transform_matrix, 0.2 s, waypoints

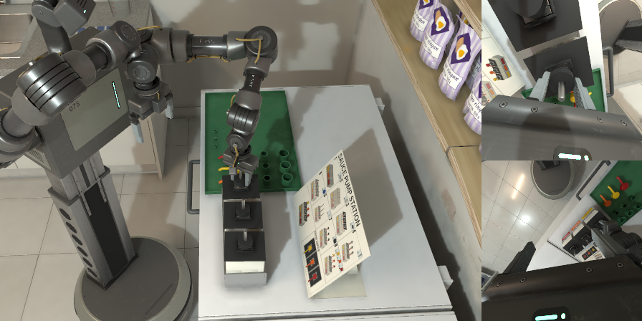R 313 48 543, 0 0 -100, 0 100 0, 110. L 453 262 203, 0 0 -100, -99 -10 0, 45. Base. Camera 1050 -587 1434, -39 55 -74, 82 58 0
right matrix: -1.000 -0.001 0.001 0.313 -0.001 1.000 0.001 0.048 -0.001 0.001 -1.000 0.543; gripper: 0.110
left matrix: 0.102 -0.995 0.004 0.453 -0.995 -0.102 -0.003 0.262 0.003 -0.003 -1.000 0.203; gripper: 0.045
base: 0.000 0.000 0.000

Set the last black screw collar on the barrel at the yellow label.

right matrix: -1.000 -0.001 0.000 0.313 -0.001 1.000 0.000 0.048 0.000 0.000 -1.000 0.542
left matrix: -0.373 -0.928 0.001 0.453 -0.928 0.373 -0.004 0.262 0.004 -0.002 -1.000 0.201; gripper: 0.040
